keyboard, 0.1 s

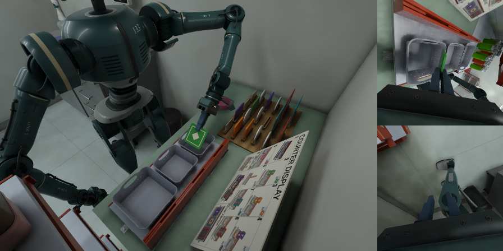R -446 943 404, 23 91 34, -71 -8 69, 30. L 26 555 532, -44 71 -56, -44 -71 -55, 5. Base. Camera 1509, -2 71 70, 100 3 0

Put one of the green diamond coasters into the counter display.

L> f5 x5
